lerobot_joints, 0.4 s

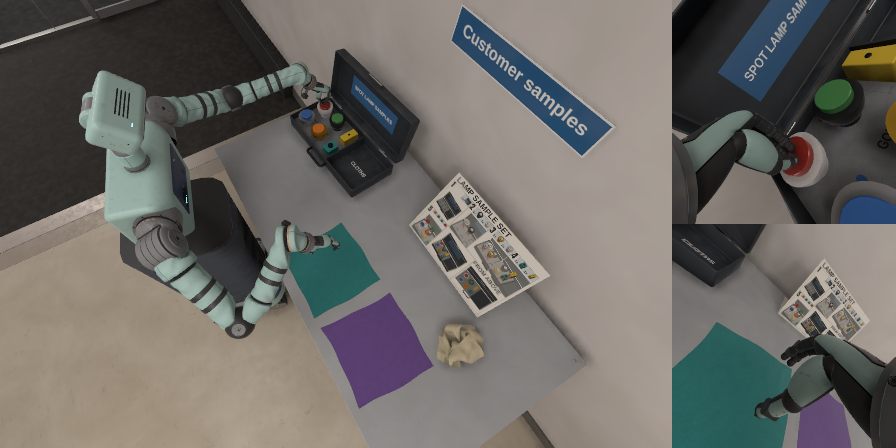R joints 26 48 -14 122 71 -110 75, 464 -272 162, 0 0 -100, 100 0 0, 66, tips 13 0 105, 18 78 106, 3 78 105. L joints 51 41 -9 46 62 -68 13, 650 443 101, 1 0 -100, -100 -6 -1, 2, tips 12 -32 104, 18 -47 105, 3 -46 105. Torso joints 296. Base. Camera 413 -684 1207, 10 42 -90, 96 -27 -2
{"right_j1.pos": 26.3, "right_j2.pos": 48.4, "right_j3.pos": -14.1, "right_j4.pos": 122.2, "right_j5.pos": 71.3, "right_j6.pos": -110.0, "right_j7.pos": 74.7, "right_grip.pos": 82, "right_thumb_x.pos": 12.7, "right_thumb_y.pos": -0.5, "right_thumb_z.pos": 104.6, "right_index_x.pos": 17.9, "right_index_y.pos": 78.5, "right_index_z.pos": 105.6, "right_middle_x.pos": 3.3, "right_middle_y.pos": 78.3, "right_middle_z.pos": 105.3, "left_j1.pos": 50.7, "left_j2.pos": 41.0, "left_j3.pos": -9.1, "left_j4.pos": 45.8, "left_j5.pos": 62.2, "left_j6.pos": -68.2, "left_j7.pos": 13.2, "left_grip.pos": 2, "left_thumb_x.pos": 12.4, "left_thumb_y.pos": -32.2, "left_thumb_z.pos": 104.1, "left_index_x.pos": 17.8, "left_index_y.pos": -46.8, "left_index_z.pos": 105.1, "left_middle_x.pos": 3.4, "left_middle_y.pos": -46.1, "left_middle_z.pos": 105.0, "t1.pos": 295.6, "forward.pos": 0.0, "left.pos": 0.0, "turn_left.pos": 0.0}

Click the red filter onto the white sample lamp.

{"right_j1.pos": 26.1, "right_j2.pos": 48.5, "right_j3.pos": -13.9, "right_j4.pos": 122.5, "right_j5.pos": 71.4, "right_j6.pos": -110.1, "right_j7.pos": 74.8, "right_grip.pos": 82, "right_thumb_x.pos": 12.8, "right_thumb_y.pos": -0.5, "right_thumb_z.pos": 104.7, "right_index_x.pos": 17.9, "right_index_y.pos": 78.4, "right_index_z.pos": 105.5, "right_middle_x.pos": 3.4, "right_middle_y.pos": 78.2, "right_middle_z.pos": 105.4, "left_j1.pos": 49.9, "left_j2.pos": 41.8, "left_j3.pos": -8.8, "left_j4.pos": 48.7, "left_j5.pos": 62.6, "left_j6.pos": -70.6, "left_j7.pos": 15.5, "left_grip.pos": 14, "left_thumb_x.pos": 17.1, "left_thumb_y.pos": -26.1, "left_thumb_z.pos": 105.9, "left_index_x.pos": 17.9, "left_index_y.pos": -49.9, "left_index_z.pos": 106.1, "left_middle_x.pos": 3.6, "left_middle_y.pos": -49.1, "left_middle_z.pos": 106.0, "t1.pos": 295.4, "forward.pos": 0.0, "left.pos": 0.0, "turn_left.pos": 0.0}
